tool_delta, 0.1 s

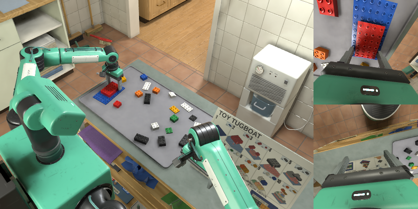R 144 902 540, 0 100 0, -69 0 72, 110. L -226 1126 1232, 0 100 -1, -81 1 58, 73. Base. Camera 1158, 1 72 69, 100 -1 0

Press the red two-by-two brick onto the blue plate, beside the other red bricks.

R500500500500500500500 L500500493 B500500500
